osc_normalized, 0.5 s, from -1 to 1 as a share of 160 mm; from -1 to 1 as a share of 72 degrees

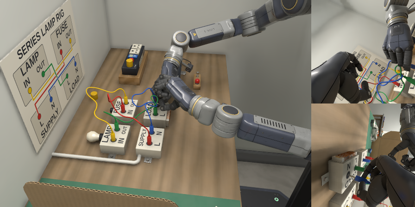R 509 -123 77, 68 39 -62, -50 87 0, 2, tips 17 34 107, 18 56 109, 7 46 62, -10 43 56, -22 42 50. L 484 -20 174, 83 -20 -52, -32 59 -74, 15, tips 17 -26 106, 18 -68 108, 6 -43 74, -10 -40 66, -21 -39 59. Base. Camera 383 653 698, 12 -77 -63, -99 -14 -1

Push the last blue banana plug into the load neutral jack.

[0.000, 0.000, 0.000, 0.000, 0.000, 0.000, 1.00, -0.001, 0.007, 0.000, 0.000, -0.006, -0.005, 0.000, 0.000, 0.000, 0.000, 0.000, 0.000, 0.000, 0.000, 0.000, 0.000, 0.000, 0.000, 0.000, 0.000, 0.000, 0.69, 0.000, 0.000, 0.000, 0.000, 0.000, 0.000, 0.000, 0.000, 0.000, 0.000, 0.000, 0.000, 0.000, 0.000, 0.000, 0.000, 0.000, 0.000]
